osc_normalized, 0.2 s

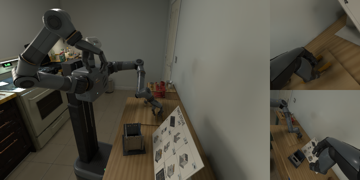R 337 -387 541, 1 4 -100, 80 60 3, 28, tips 16 24 123, 26 69 124, 6 69 125, -15 69 121. L 597 51 60, 0 0 -100, -98 -20 0, 19, tips 17 -29 124, 25 -66 124, 6 -64 125, -14 -65 121. Camera 667 -893 710, -25 87 -42, 96 28 2

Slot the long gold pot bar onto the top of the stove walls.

[0.000, 0.000, 0.000, 0.000, 0.000, 0.000, 0.42, 0.000, 0.000, 0.000, 0.000, 0.000, 0.000, 0.000, 0.000, 0.000, 0.000, 0.000, 0.000, 0.004, 0.003, -0.093, 0.000, 0.000, 0.000, 0.75, 0.000, -0.020, 0.000, -0.002, 0.022, 0.000, 0.000, 0.021, 0.000, 0.002, 0.021, 0.000]
